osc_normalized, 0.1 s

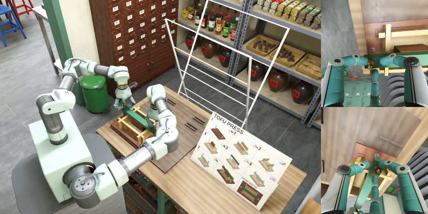R 504 85 146, 0 0 -100, -99 -13 0, 29, tips 0 -22 147, 20 9 146, -20 13 147. L 429 326 132, 0 0 -100, 67 -74 0, 28, tips 0 22 133, 19 -12 133, -19 -10 132. Base. Camera 17 -775 1243, 37 62 -69, 86 -51 1

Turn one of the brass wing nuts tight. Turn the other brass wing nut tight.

[-0.003, -0.008, -0.001, 0.000, -0.001, -0.185, 0.60, 0.000, 0.000, 0.000, 0.000, 0.000, 0.000, 0.000, 0.000, 0.000, -0.010, 0.001, 0.000, -0.001, -0.002, -0.190, 0.61, 0.000, 0.000, 0.000, 0.000, 0.000, 0.000, 0.000, 0.000, 0.000, 0.000, 0.000, 0.000]
